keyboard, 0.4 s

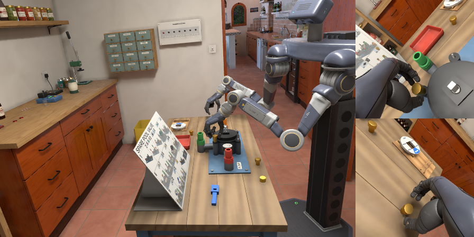R 192 612 1739, 0 100 -1, -100 0 -6, 45, tips 15 17 125, 24 77 126, 7 77 125, -10 40 66, -21 39 59. L 135 551 1208, 0 100 0, 92 0 -39, 27, tips 15 -26 124, 24 -67 125, 6 -68 125, -10 -40 66, -22 -39 59. Base. Camera 659, -3 34 94, 100 10 0

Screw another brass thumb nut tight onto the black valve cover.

L> e4 x9 thumb 0 2 0 index 0 6 0 middle 0 6 0
